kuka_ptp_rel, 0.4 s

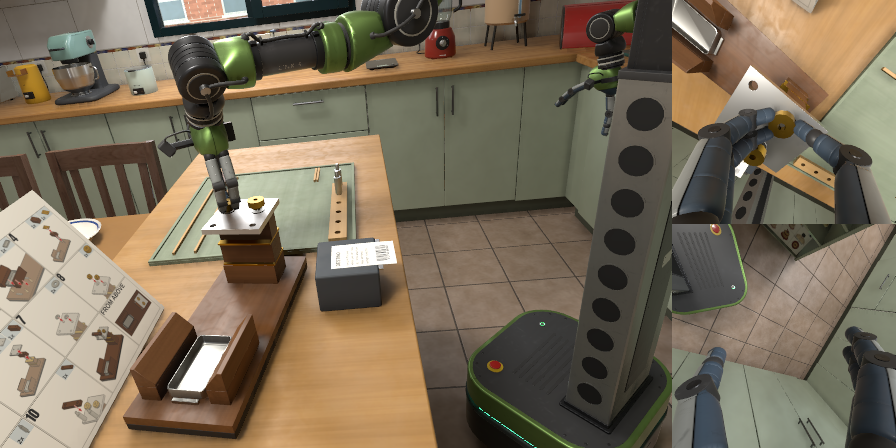R joints 2 -53 126 0 -89 0, 151 -223 954, 42 -2 -91, 91 -4 42, 126, tips 0 -75 146, 12 74 147, -12 74 147. L joints 74 40 51 32 -90 91, 288 800 1048, -13 4 -99, 96 -26 -14, 19, tips 0 18 144, 12 -18 146, -12 -18 146. Torso joints 835. Base. Camera -450 1095 1386, 72 -51 -47, -63 -77 -11

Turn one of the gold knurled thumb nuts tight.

R: PTP_REL {A1 -0.57, A2 0.02, A3 0.02, A4 0.12, A5 -0.05, A6 0.55}
L: PTP_REL {A1 -1.60, A2 6.72, A3 -12.54, A4 -12.86, A5 -12.41, A6 -40.23}
L: GRIP(3.5)
